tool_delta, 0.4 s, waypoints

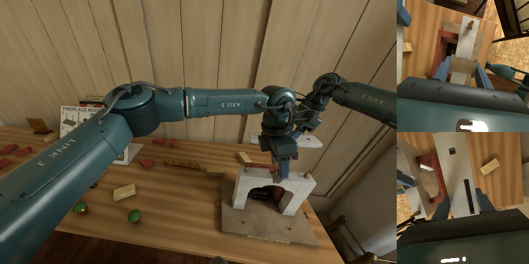R 321 284 417, -34 94 4, 13 0 99, 56. L 241 292 282, 33 94 -5, -13 -1 -99, 51. Base. Camera 532, 0 52 85, 100 0 0

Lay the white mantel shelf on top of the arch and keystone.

R500500499500500500490 L495500507501501500491
